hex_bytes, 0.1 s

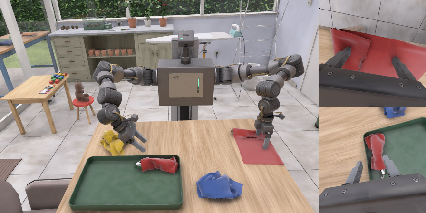R -100 632 811, 64 77 -1, -2 0 -100, 55. L 503 742 962, 1 100 1, -7 1 -100, 110. Base. Camera 756, -2 48 88, 100 4 0

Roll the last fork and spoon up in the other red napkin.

8008008008008008007F08057FC80080080080000F800800800
